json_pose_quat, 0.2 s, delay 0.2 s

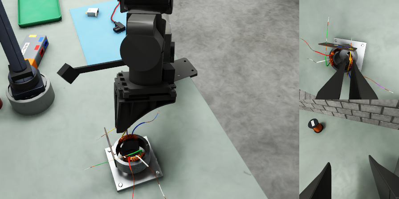R 315 -345 123, 58 40 -71, 47 -88 -11, 75. L 234 141 94, 28 -22 -93, -93 16 -32, 13. Camera 589 57 556, -62 26 -74, 41 91 -3
{"right": {"position": [0.315, -0.345, 0.123], "rotation": [0.139, -0.901, -0.205, -0.356], "gripper": 0.075}, "left": {"position": [0.234, 0.141, 0.094], "rotation": [0.039, -0.625, 0.759, -0.179], "gripper": 0.013}}

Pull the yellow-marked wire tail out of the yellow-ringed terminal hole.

{"left": {"position": [0.234, 0.133, 0.092], "rotation": [0.040, -0.630, 0.756, -0.176]}}
